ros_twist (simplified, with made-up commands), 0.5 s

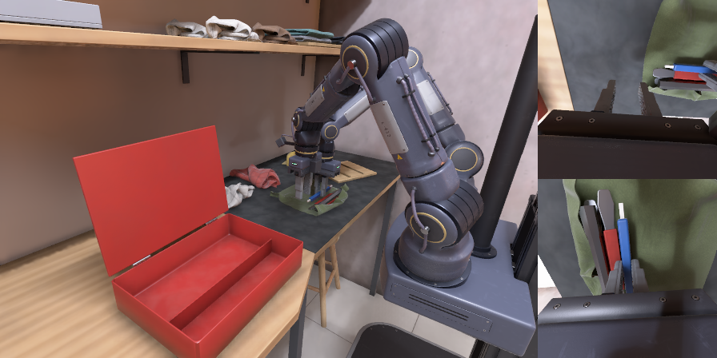R 439 -69 31, 0 0 -100, 100 -8 0, 12. L 430 84 87, 0 0 -100, -9 -100 0, 34. Base. Camera 57 845 471, 51 -77 -38, -83 -56 2

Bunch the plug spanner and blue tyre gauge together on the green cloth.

right_twist: {linear: {x: -0.032, y: 0.000, z: -0.002}, angular: {x: 0.00, y: 0.00, z: 0.02}}
right_gripper: {position: 0.010}
left_twist: {linear: {x: 0.000, y: 0.000, z: 0.000}, angular: {x: 0.00, y: 0.00, z: 0.00}}
left_gripper: {position: 0.034}
cmd_vel: {linear: {x: 0.000, y: 0.000}, angular: {z: 0.000}}
